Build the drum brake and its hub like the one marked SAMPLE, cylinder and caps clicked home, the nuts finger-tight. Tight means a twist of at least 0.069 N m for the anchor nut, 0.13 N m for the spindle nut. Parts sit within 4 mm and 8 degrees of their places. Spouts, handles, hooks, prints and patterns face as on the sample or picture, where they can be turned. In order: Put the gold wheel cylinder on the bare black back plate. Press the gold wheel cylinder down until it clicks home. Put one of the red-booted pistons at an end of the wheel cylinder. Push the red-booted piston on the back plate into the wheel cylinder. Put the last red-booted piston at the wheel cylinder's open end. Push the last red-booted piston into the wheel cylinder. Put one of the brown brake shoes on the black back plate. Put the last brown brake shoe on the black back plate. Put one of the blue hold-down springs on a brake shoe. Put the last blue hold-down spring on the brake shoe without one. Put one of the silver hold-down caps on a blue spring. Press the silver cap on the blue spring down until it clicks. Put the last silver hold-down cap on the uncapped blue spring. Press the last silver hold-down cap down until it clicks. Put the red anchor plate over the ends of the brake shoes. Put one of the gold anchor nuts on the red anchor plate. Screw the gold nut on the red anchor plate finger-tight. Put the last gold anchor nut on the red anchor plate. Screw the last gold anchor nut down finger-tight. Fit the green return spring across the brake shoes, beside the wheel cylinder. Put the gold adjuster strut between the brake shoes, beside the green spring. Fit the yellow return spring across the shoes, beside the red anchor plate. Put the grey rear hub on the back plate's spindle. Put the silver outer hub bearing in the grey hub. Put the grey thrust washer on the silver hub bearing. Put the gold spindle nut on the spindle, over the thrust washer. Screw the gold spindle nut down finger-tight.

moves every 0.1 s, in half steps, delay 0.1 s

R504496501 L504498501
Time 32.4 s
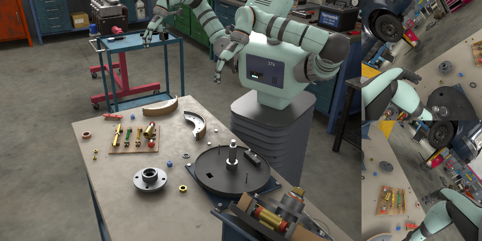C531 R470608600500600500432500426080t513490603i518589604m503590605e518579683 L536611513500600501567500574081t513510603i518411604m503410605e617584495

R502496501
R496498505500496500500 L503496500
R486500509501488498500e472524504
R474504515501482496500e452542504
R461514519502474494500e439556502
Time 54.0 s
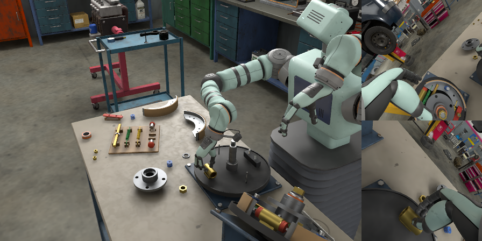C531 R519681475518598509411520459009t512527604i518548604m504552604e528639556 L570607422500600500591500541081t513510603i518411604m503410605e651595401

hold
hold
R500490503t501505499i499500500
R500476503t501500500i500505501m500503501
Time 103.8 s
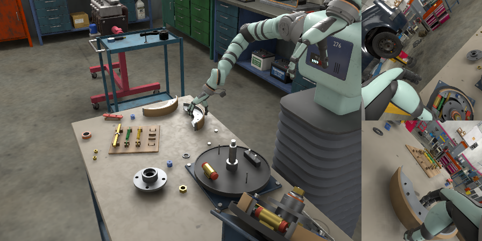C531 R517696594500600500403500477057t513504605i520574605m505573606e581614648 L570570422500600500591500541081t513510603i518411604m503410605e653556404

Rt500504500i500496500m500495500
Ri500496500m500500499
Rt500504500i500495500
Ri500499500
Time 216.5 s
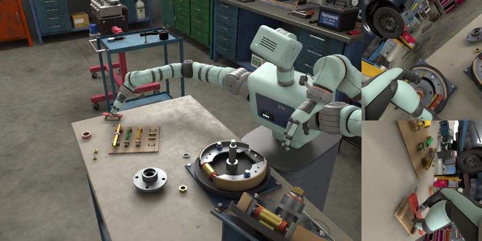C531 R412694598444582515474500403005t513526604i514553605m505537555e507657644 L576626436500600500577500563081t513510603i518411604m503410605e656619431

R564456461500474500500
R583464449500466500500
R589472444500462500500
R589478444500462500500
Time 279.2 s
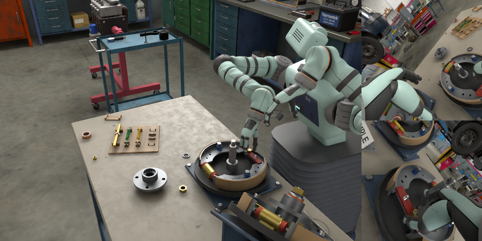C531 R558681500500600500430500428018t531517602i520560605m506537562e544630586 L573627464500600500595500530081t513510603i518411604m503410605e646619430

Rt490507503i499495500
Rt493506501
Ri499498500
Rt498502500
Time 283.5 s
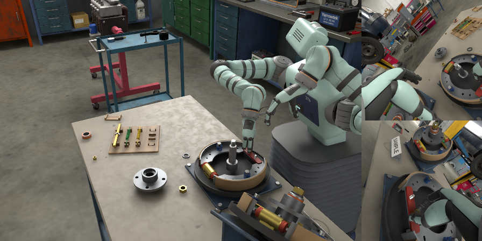C531 R558681500500600501462501407001t523530605i519550604m506537562e541638591 L573626464500600500595500530081t513510603i518411604m503410605e646619430

Rt499529486
Rt500529486
hold
Rt501529486
R502496501497502500500
R502496501497516500500t502529486
R503496502500530500500
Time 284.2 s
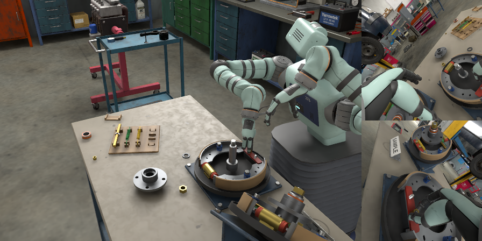C531 R558681500500600500460500408001t524530605i520550604m506537562e541638592 L573627464500600500595500530081t513510603i518411604m503410605e646619430

R503496502500536500500
R503496502500538500500t504529486i496479489
R503496502499540502500
R502498501499538502500
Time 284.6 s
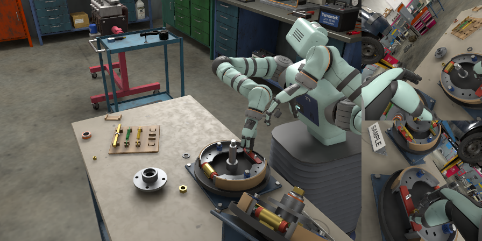C531 R558681500500600501438501422001t521530605i521551604m506537562e543633588 L573626464500600500595500530081t513510603i518411604m503410605e646619430

R502498501500524500500
hold
hold
Rt497524488
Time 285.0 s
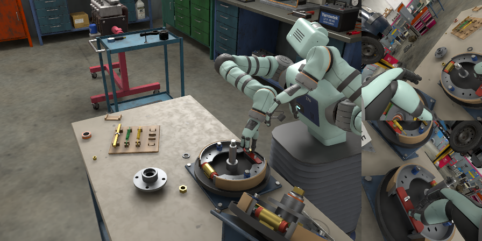C531 R559681500500600501427501431000t529535604i521549603m506537562e545629584 L573627464500600500595500530081t513510603i518411604m503410605e646619430

Rt496524488
Rt494524488
Rt493524488
R500496503500500500500t493524488
Rt492524488
Rt492524488
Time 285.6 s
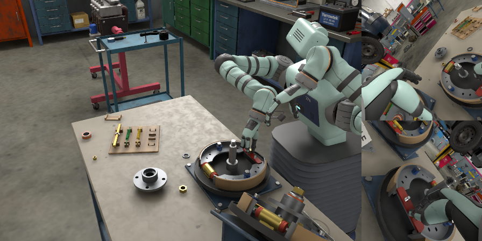C531 R559681500501600501428501431000t528535604i521549603m506537562e545629584 L573627464500600500595500530081t513510603i518411604m503410605e646619430

R498496506t492524488
hold
Rt486502499i499499498
Rt483484500i500510499
Rt485486499i499510499
Rt491485498i499510498
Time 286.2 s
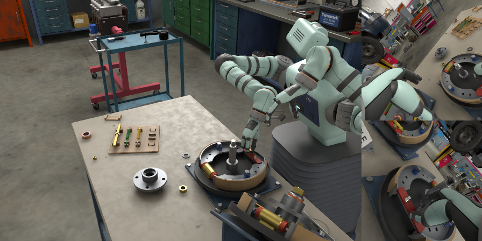C531 R559681500501600501428501431001t521531604i520552603m506537562e545629584 L573627464500600500595500530081t513510603i518411604m503410605e645619430

Rt504490499i500504500
Rt508498501i499499502
Rt508503502i499494502
Rt504505502i498495502
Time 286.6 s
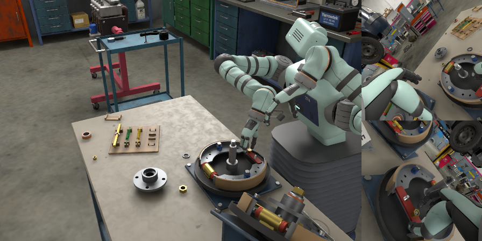C531 R558681500501600501427501431019t517517603i520560603m506537562e545629584 L573627464500600500595500530081t513510603i518411604m503410605e646619430

hold
Rt500502500
Ri500500501
hold
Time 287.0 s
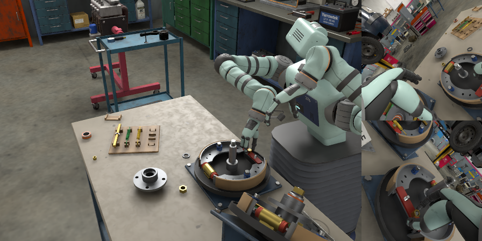C531 R559681500500600501427501431011t521522605i518556605m506537562e545629584 L573627464500600500595500530081t513510603i518411604m503410605e646619430

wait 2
R502498501500494500500
R502498501499488502500
R500496503497480500500
R500496503498474499500
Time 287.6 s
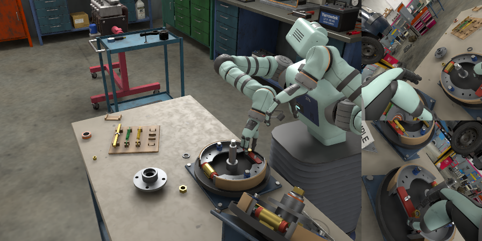C531 R559681500500600501431500428011t521522605i518556605m506537562e544630585 L573627464500600500595500530081t513510603i518411604m503410605e646619430

R500498500500470500500
R500498500499468502500
R502498501499470502500
R502496501500472500500
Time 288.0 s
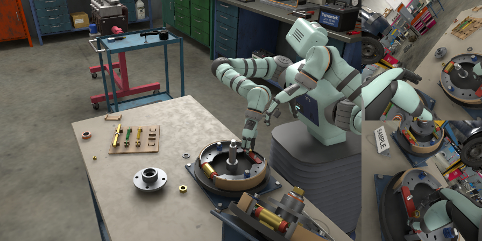C531 R558681500500600500448500415011t521522605i518556605m506537562e542635589 L573627464500600500595500530081t513510603i518411604m503410605e646619430

R502496501500480500500
R500496503498488499500
R500498503498494499500
hold
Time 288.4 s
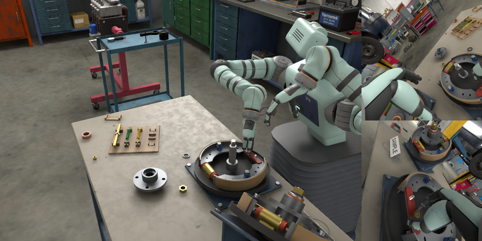C531 R558681499500600500462500408011t521522605i518556605m506537562e541638591 L573627464500600500595500530081t513510603i518411604m503410605e646619430

hold
R500496503
hold
R500496503
hold
R500496503
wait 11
Rt500515499i500487498
Rt500520496i499480492
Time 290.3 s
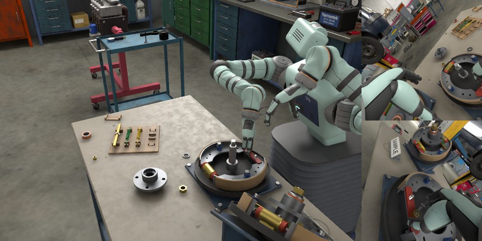C531 R558681499500600499463499407011t521522605i518556605m506537562e541638592 L573627464500600500595500530081t513510603i518411604m503410605e646619430

Rt501518496i499480492
Rt499530489
Rt498533486
R506496502500498500500t496532486
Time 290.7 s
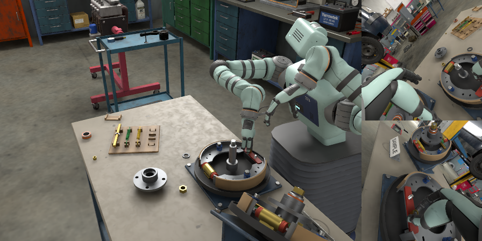C531 R557681500500600499462499407005t524527606i519552605m506537562e541638592 L573627464500600500595500530081t513510603i518411604m503410605e646619430

Ri497480491
Rt495530487
hold
hold
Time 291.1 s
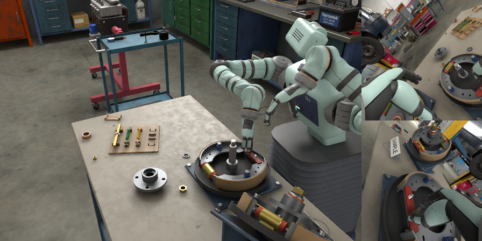C531 R558681500500600500462499407003t524529606i518553606m506537562e541638592 L573626464500600500595500530081t513510603i518411604m503410605e646619430

hold
R503498502500514500500
R503498502500532500500
R504498501500538500500
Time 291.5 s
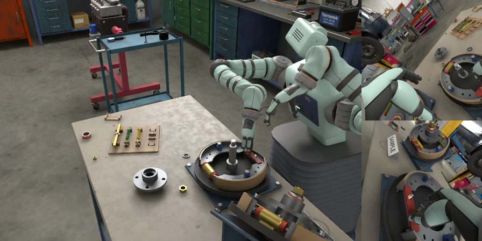C531 R558681500500600500455500411002t523530605i518553606m506537562e541637591 L573626464500600500595500530081t513510603i518411604m503410605e646619430

R503498500500538500500
R502498501500538500500t504528487
R500496503500534500500t508528487
R500496500499522502500t511527486
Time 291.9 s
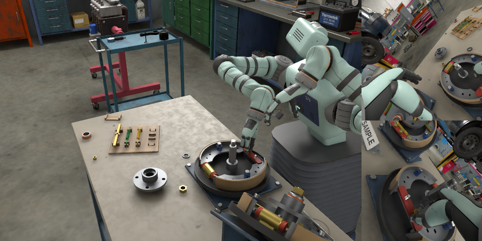C531 R558681500500600500434500425001t519530605i519552606m506537562e544631587 L573626464500600500595500530081t513510603i518411604m503410605e646619430

Rt513527486
Ri498482492
hold
R503498500500500500500i499484493
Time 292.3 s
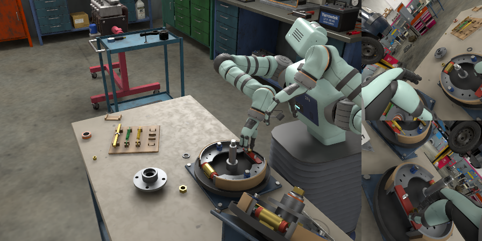C531 R558681501500600500428499431000t525530605i517549605m506537562e545629585 L573626465500600500595500530081t513510603i518411604m503410605e646619430

Rt501522490i500485494
Rt493506499i500488495
Rt494507496i499487493
Rt494507496
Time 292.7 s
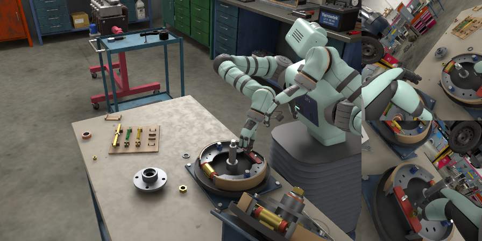C531 R557681500499600500427499431000t529553596i517545603m506537562e544629585 L573627464500600500595499530081t513510603i518411604m503410605e646619430

hold
R506490505
R506484505
R506482505
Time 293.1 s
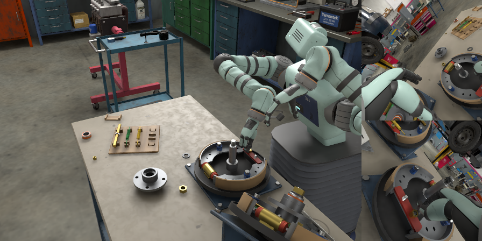C531 R558681500499600500427499431000t526557593i515545603m506537562e545628585 L573627464500600500595500530081t513510603i518411604m503410605e646619430

R506480505
Ri501488494
hold
R502496501
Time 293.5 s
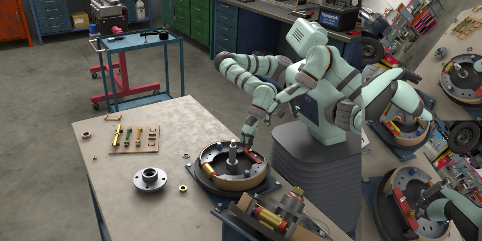C531 R558678501499600500428499431000t529556593i518539600m505537562e545627586 L574626464500600500595500530081t513510603i518411604m503410605e646619430

hold
Rt492502499i498499501
Rt490482510i501517506
Rt491478510i499517505
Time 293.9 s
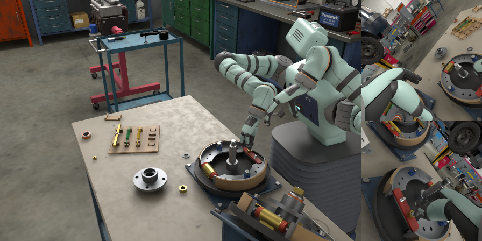C531 R558678501500600500428499431000t530554594i518540602m506537562e545627586 L573627464500600500595500530081t513510603i518411604m503410605e646619430

Rt493478509
Rt494479505i499507501
R500498503t497485502
hold
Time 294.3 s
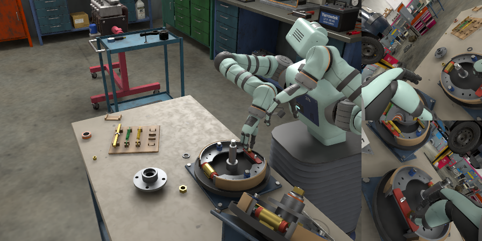C531 R558678501499600500428499431004t521529604i518555605m506537562e545627586 L573627464500600500595500530081t513510603i518411604m503410605e646619430

hold
hold
hold
R502498501500494500500
R502500501500488500500
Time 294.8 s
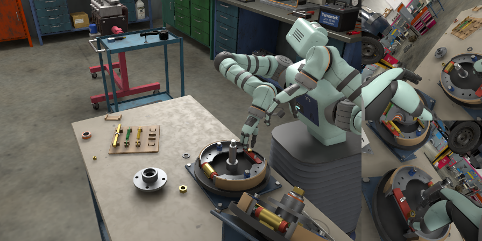C531 R558678501500600500428499431011t520522604i518556605m506537562e545627586 L573627464500600500595500530081t513510603i518411604m503410605e646619430

R500502500500482500500
R500502500500476500500
R499504502500470500500
R499504502500468500500
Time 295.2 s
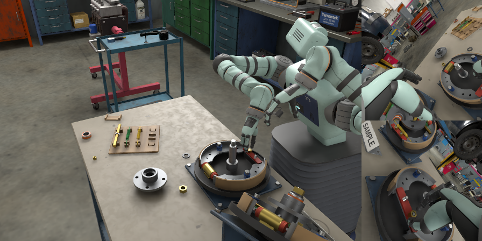C531 R558679500500600500437500422011t520522604i518556605m506537562e543630588 L573627464500600500595500530081t513510603i518411604m503410605e646619430

R500504500500470500500
R501504498500474500500
R500502500498482499500
R502500501498488499500
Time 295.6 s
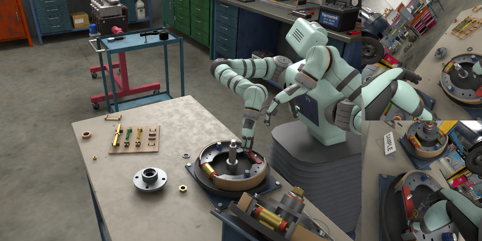C531 R558681500500600500457500410011t520522604i518556605m506537562e541636591 L573627464500600500595500530081t513510603i518411604m503410605e646619430

hold
R500496503
R500496503
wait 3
R505496504
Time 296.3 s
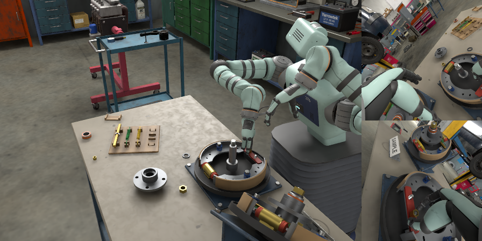C531 R558681500500600500461500408011t520522604i518556605m506537562e541638592 L573627464500600500595500530081t513510603i518411604m503410605e646619430

hold
hold
hold
R500498503
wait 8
Rt500513499i500487498
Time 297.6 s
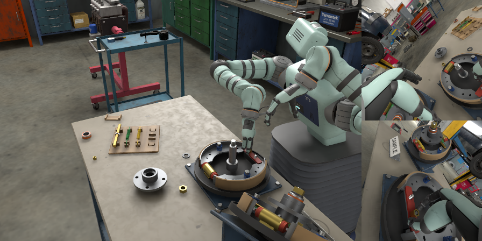C531 R558681500500600500461500408011t520522604i518556605m506537562e541638592 L573627464500600500595500530081t513510603i518411604m503410605e646619430

Rt501519497i500480492
Rt501518496i499481491
Rt499528490i499480491
Rt496532487i499481491
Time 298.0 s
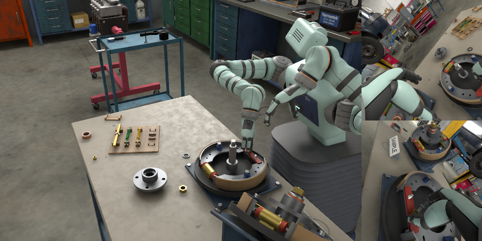C531 R558681500500600500461500408003t523527605i518549604m506537562e541638592 L573627464500600500595500530081t513510603i518411604m503410605e646619430

Ri497482490
hold
Rt499529487i492481490
Rt501529487
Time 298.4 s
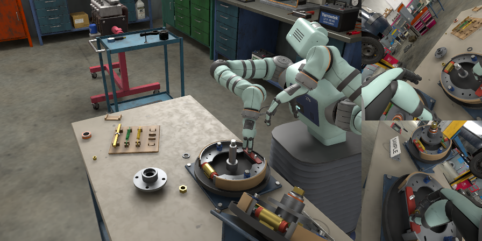C531 R559681500500600500461500408001t521530605i519551604m506537562e541638591 L574626464500600500595500530081t513510603i518411604m503410605e646619430

Rt503528487
Rt505528487
Rt506527487
R496496502499502502500
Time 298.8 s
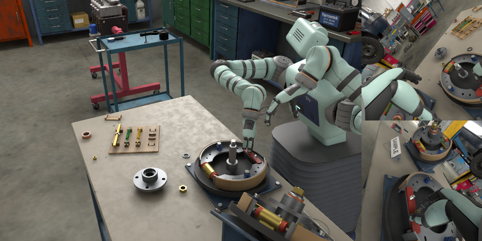C531 R558681500501600500462500408000t522531605i518551604m506537562e541638591 L573627464500600500595500530081t513510603i518411604m503410605e646619430

R498496503499516502500t504526488
R496496505499532502500t498515493i499482491
R500496510500538500500t495511494i499483491
R502494514500540500500t492508495
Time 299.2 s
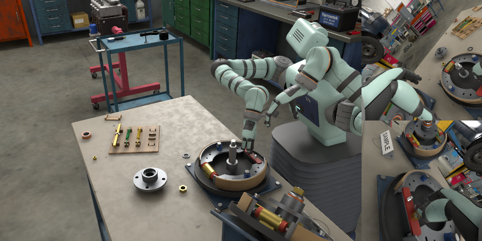C531 R558681499500600500448500415000t528551596i519545602m506537562e542636590 L573627463500600500595499530081t513510603i518411604m503410605e646619430

R503494512499532502500t490509495i497484491
hold
R501496506500500500500
hold
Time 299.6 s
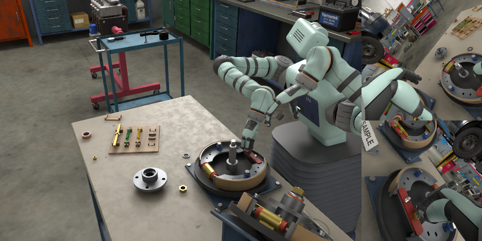C531 R558681499500600499434499425000t525553596i516547603m506537562e544631586 L573627463500600500595500530081t513510603i518411604m503410605e646619430

hold
hold
hold
R501490508
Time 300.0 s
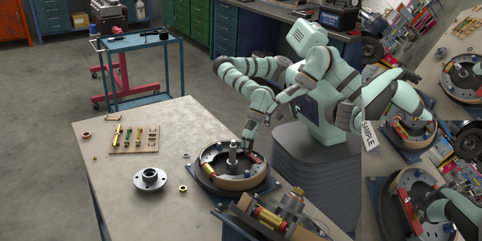C531 R558681499500600499435500424000t524553596i516546602m506537562e544631586 L573627464500600500595500530081t513510603i518411604m503410605e645619430

R500484510
R500480510
R504480508
R506488505
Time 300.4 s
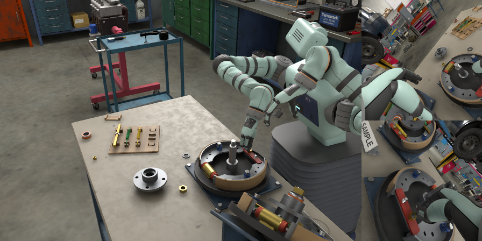C531 R558679500500600499435500424000t524553596i516542600m506537562e544630587 L573627464500600500595500530081t513510603i518411604m503410605e645619430

hold
hold
hold
hold
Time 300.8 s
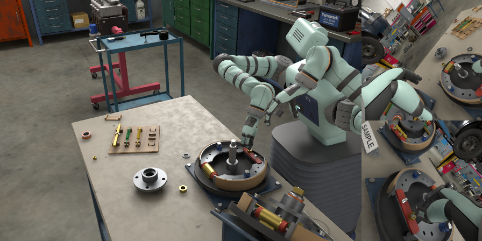C531 R558678500500600500435500424000t524552596i516541600m505537562e544629587 L573627464500600500595500530081t513510603i518411604m503410605e646619430

hold
Rt497499502i502508504
Rt497477508i502512505
Rt497478508i502513505
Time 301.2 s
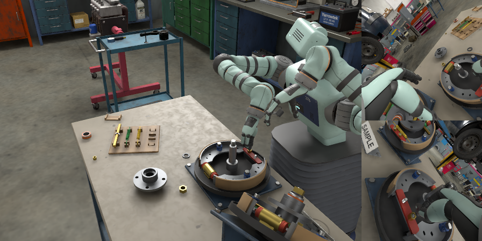C531 R558678500500600499435500424000t525551597i516544601m506537562e544629587 L573627464500600500595500530081t513510603i518411604m503410605e646619430

Rt496479507
Rt497483503
Rt498485501i500502500
Rt499487500
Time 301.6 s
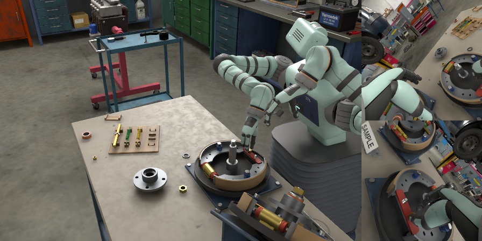C531 R558678500500600499435500424006t521527605i518555605m506537562e544629587 L573627464500600500595500530081t513510603i518411604m503410605e646619430

Rt500496500
Rt500501500
Rt500503500
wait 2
R500480503t492499500i495503500
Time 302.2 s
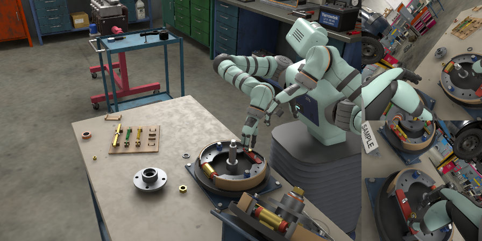C531 R558678500500600499435500424012t521521604i518556605m506537562e544629587 L573627464500600500595500530081t513510603i518411604m503410605e646619430

R500458503
R502434504
R502416504
R502410501
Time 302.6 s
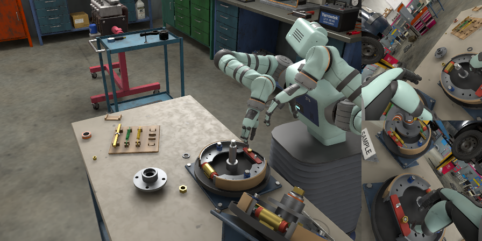C531 R558668500500600499435500424014t513521604i513558605m506537562e545625587 L573627464500600500595500530081t513510603i518411604m503410605e646619430

R502414501
R502434504
R502456504
R500476503
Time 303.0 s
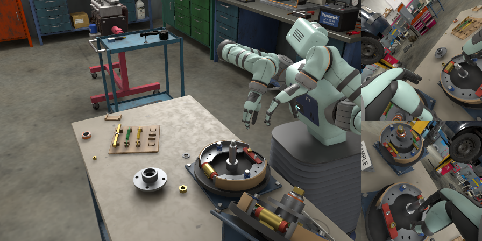C531 R558652500500600499435500424014t513521604i513558605m506537562e548615589 L573627464500600500595500530081t513510603i518411604m503410605e646619430

hold
hold
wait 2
B501500501
B507498506
